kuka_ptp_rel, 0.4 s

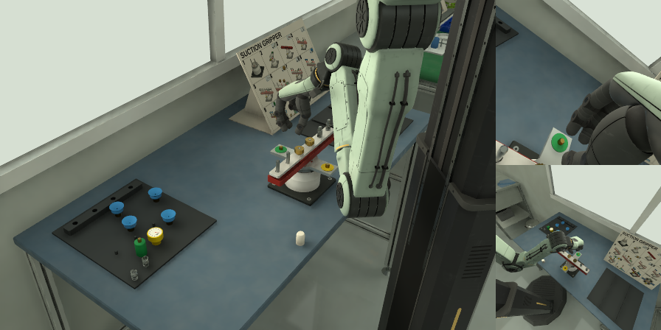R joints 92 -1 133 26 -103 -34, 172 -388 195, 0 -1 -100, 70 -71 1, 20, tips 20 37 149, 31 76 150, 8 76 150, -13 48 80. Torso joints 737. Base. Camera 411 812 916, -8 -82 -57, -100 10 -1

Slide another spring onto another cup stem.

PTP_REL {A1 -15.35, A2 -4.30, A3 2.12, A4 -4.71, A5 4.59, A6 4.83}
